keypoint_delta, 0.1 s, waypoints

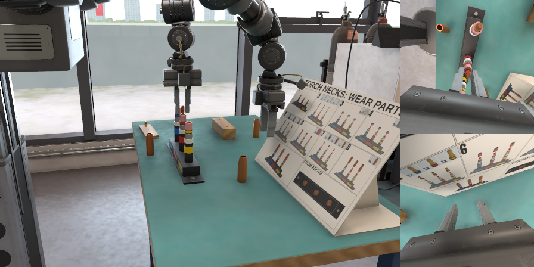R 195 282 901, 0 100 0, 14 0 -99, 45. L -52 241 980, 0 100 0, 98 0 21, 18. Base. Camera 414, 0 31 95, 100 -1 0

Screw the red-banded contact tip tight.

R500500501500500500499500500 L501500501478500525521500472 B500500500
